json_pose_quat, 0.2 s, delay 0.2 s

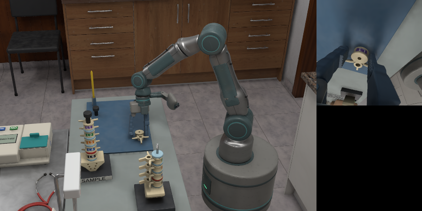R 441 -95 878, -1 30 -95, -100 -4 0, 51. Base. Camera 614 1538 2044, -12 -84 -53, -99 14 0
{"arm": {"position": [0.441, -0.095, 0.878], "rotation": [0.107, -0.711, 0.686, 0.108], "gripper": 0.051}, "base": [0.000, 0.000, 0.000]}

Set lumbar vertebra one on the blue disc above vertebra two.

{"arm": {"position": [0.441, -0.094, 0.882], "rotation": [0.107, -0.710, 0.688, 0.108], "gripper": 0.034}}
